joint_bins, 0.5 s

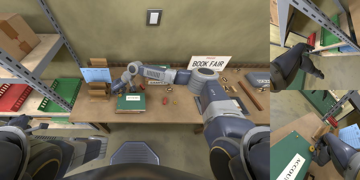R joints 8 73 -94 68 103 -52 -49, 456 108 54, 0 0 -100, -16 99 0, 0, tips 15 33 107, 19 53 108, 7 44 70, -9 39 63, -22 40 57. L joints -14 13 98 122 14 -80 -60, 228 544 84, -7 34 -94, -85 -51 -13, 96, tips 15 12 123, 21 -106 124, 4 -106 125, -13 -107 122, -28 -104 102. Torso joints 599. Base. Head 0 56. Camera 107 1 627, 56 0 -83, 0 -100 0

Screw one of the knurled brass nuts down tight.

128 128 128 127 128 128 127 35 123 119 130 129 138 131 128 128 128 128 128 128 128 128 128 128 128 128 128 127 128 128 255 128 128 128 128 128 128 128 128 128 128 128 128 128 128 128 128 128 128 128 128 128
